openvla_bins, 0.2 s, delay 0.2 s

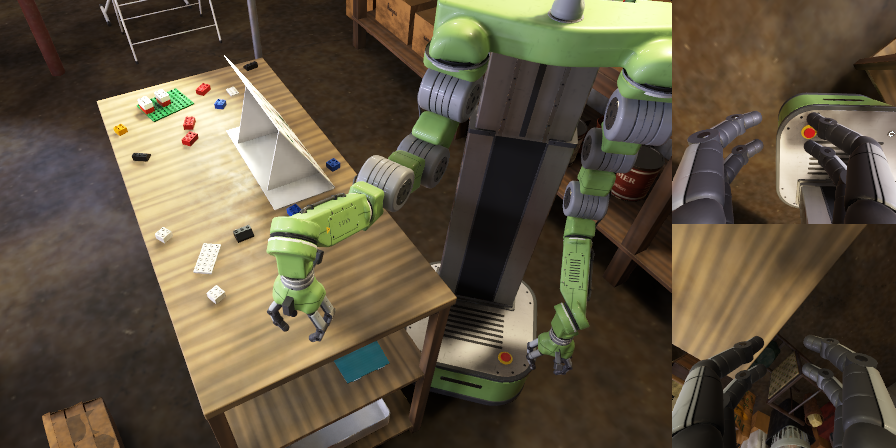R -66 197 1041, 1 68 73, 92 28 -28, 44, tips 18 -30 147, 18 30 147, -18 30 147, -18 -30 146. L 616 411 1550, 2 68 73, -96 -18 19, 49, tips 18 33 146, 18 -33 146, -18 -33 146, -18 33 146. Base. Camera 1865, -2 -68 -73

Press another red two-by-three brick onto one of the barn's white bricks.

128 128 128 128 128 128 89 128 128 128 128 128 128 128 128 128 128 128 128 128 128 128 128 128 128 101 128 128 128 128 128 128 128 128 128 128 128 128 105 107 128
